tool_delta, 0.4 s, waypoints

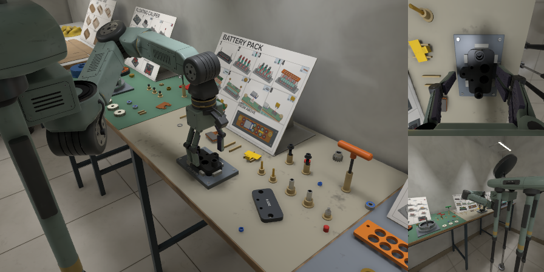R -19 519 768, 1 100 0, -81 1 -58, 82. Base. Camera 572, -3 52 86, 100 5 0

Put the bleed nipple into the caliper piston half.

R552484449499499463455 B500500500
